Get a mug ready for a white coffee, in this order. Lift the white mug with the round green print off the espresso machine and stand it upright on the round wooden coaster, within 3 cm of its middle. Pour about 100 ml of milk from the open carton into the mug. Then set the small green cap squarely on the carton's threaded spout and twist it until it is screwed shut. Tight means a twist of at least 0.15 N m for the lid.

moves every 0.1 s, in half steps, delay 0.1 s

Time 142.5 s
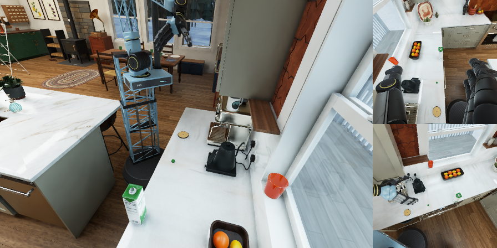C534 R487542497489560420403513523152t500408676i530590678m500590678r470590678e394466599

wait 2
R502500498
R506502494500500498500
R510504490498500496500
R514504488498500494500
R516506486498498494500
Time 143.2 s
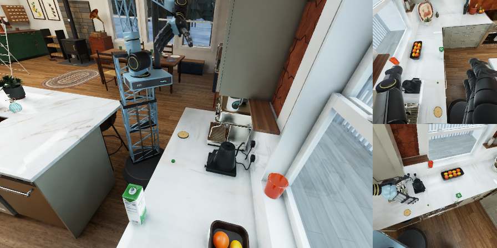C534 R488542496490559420404514523152t500408676i530590678m500590678r470590678e395465598

R520508483496498492500
R525510479496498492500
R531512477498498490500e526496497
R533514475498496488500
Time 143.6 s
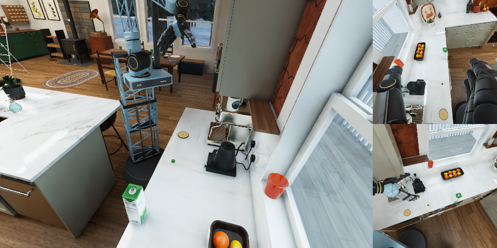C534 R494544492495558419404521521152t500408676i530590678m500590678r470590678e401464596

R535516473496496486500
R537518471498496486500
R541522469498496484500
R545526467500494482500
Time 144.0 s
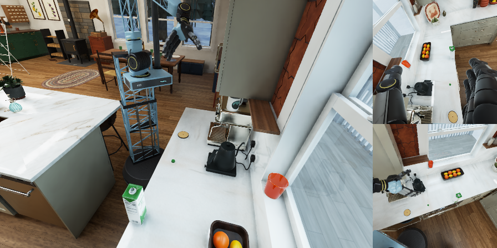C534 R502548485502557418407530519152t500408676i530590678m500590678r470590678e408464593

R545528467502494482500
R545532465502494482500
R549538465505492480500
R551544467507492478500
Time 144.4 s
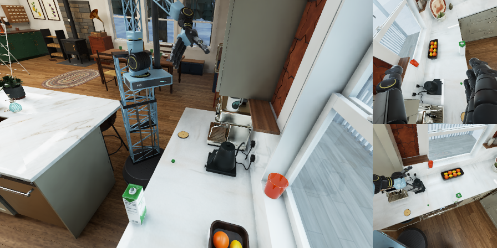C534 R512555478512558419411542517152t500408676i530590678m500590678r470590678e416463587

R549546469509492478500
R545550471513492478500
R545556473515492476500
R545562475517492476500e539506455
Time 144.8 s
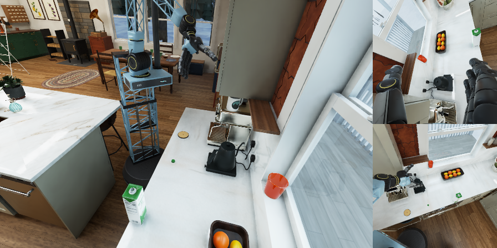C534 R522564472524561424417553516152t500408676i530590678m500590678r470590678e423464582

R543566479521492477500
R543578479527492473500
R545592479533492473500
R536586485535494477500e530516431
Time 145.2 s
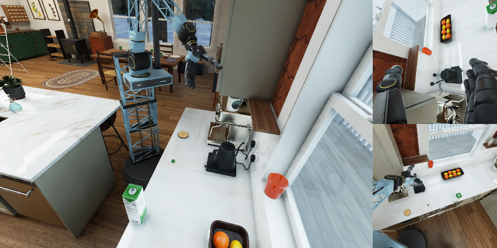C534 R531577468537565434426564521152t500408676i530590678m500590678r470590678e431465572

R526576499535494477500e522516433
R518576506537496477500e520518431
R514580508541496481500e518520430
R512576508541496481500e516524430
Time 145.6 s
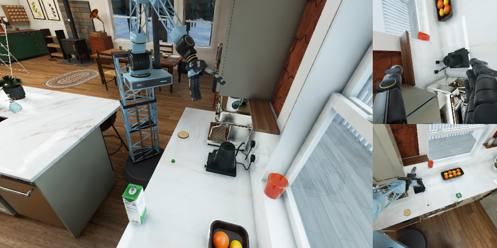C534 R538595468550572453436568536152t500408676i530590678m500590678r470590678e437469558

R506572512538496483500e512526428
R504562510536494485500e508528426
R506556506534494487500e506530426
R508552504532494489500e504532428
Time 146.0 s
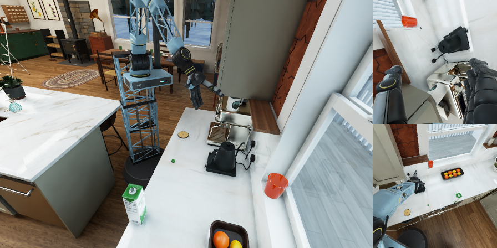C534 R540611470561576478444561556152t500408676i530590678m500590678r470590678e440476539

R508546506530494487500e500534428
R504540506530496487500e494536430
R500538506530496487500e490538432
R500534504530496487500e488538432
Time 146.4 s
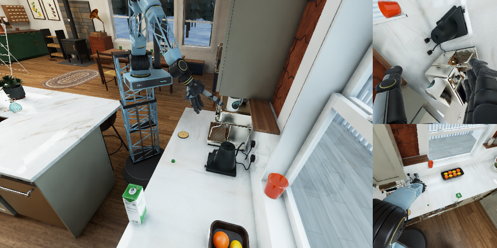C534 R542620472568574495447553566152t500408676i530590678m500590678r470590678e440481528

R498528504528496487500e486540434
R496524506528496487500e482540435
R492522506528496487500e478542437
R492518504528498485500e476544439
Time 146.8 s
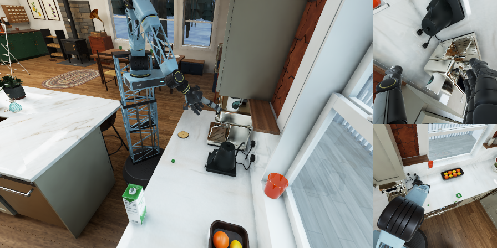C534 R541626474574566512450543575152t500408676i530590678m500590678r470590678e437489514

R490516502528498485500e474544443
R488512504526496487500e473544445
R488508504526496487500e471544449
R486506502526498487500e469544451
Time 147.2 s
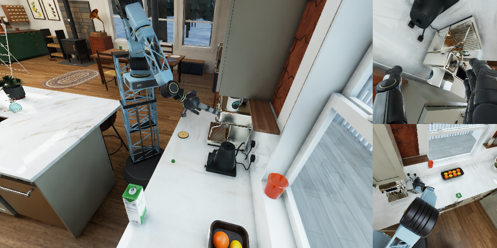C534 R539630475580553527452530583152t500408676i530590678m500590678r470590678e430501499

R484504500524498487500e469544455
R482502500522496487500e467542457
R482500500522496487500e469542461
R482498500520498487500e469542465
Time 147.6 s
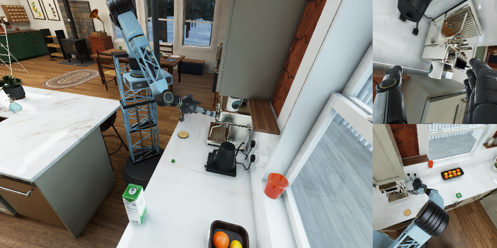C534 R536630475584541536453520586152t500408676i530590678m500590678r470590678e425507492

R482498498520498489500e469540469
R482496498518498488500e471538471
R482496498516498488500e471536473
R482498498514498488500e473534475
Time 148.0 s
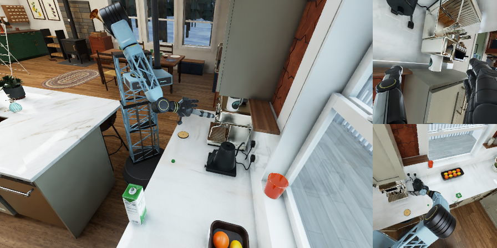C534 R533629475586528542453511588152t500408676i530590678m500590678r470590678e419515486

R482496496514498490500e475532477
R484496498514498492500e476528481
R484496498512498492500e478526485
R486496498510498492500e482524486
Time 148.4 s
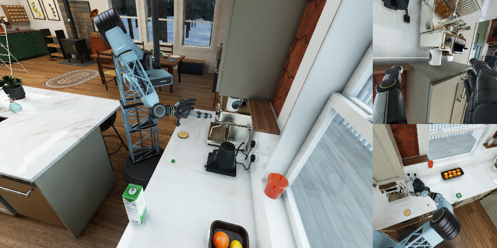C534 R528628474587516546453504588152t500408676i530590678m500590678r470590678e412523481

R488496496508498492500e484520488
R490498498506498494500e484518490
R490498500506498496500
R492496500504500496500
